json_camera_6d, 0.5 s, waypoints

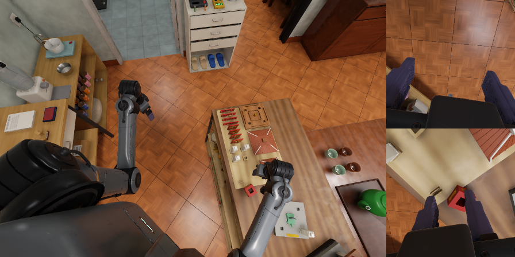R 336 235 779, 1 37 93, 95 30 -13, 38. L -258 -87 822, 0 36 93, 76 61 -24, 94. Base. Head 41 69. Camera 1763, 0 -36 -93
{"right": {"position": [0.336, 0.235, 0.779], "rotation": [0.323, -0.882, 0.344, 0.946, 0.298, -0.125], "gripper": 0.038}, "left": {"position": [-0.258, -0.087, 0.822], "rotation": [0.654, -0.705, 0.275, 0.757, 0.610, -0.236], "gripper": 0.094}, "base": [0.000, 0.000, 0.000], "head": [0.713, 1.200]}

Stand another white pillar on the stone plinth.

{"right": {"position": [0.257, 0.151, 0.823], "rotation": [-0.148, -0.921, 0.359, 0.989, -0.140, 0.049], "gripper": 0.038}, "left": {"position": [-0.258, -0.087, 0.822], "rotation": [0.654, -0.705, 0.274, 0.757, 0.609, -0.237], "gripper": 0.094}, "base": [0.000, 0.000, 0.000], "head": [0.713, 1.200]}
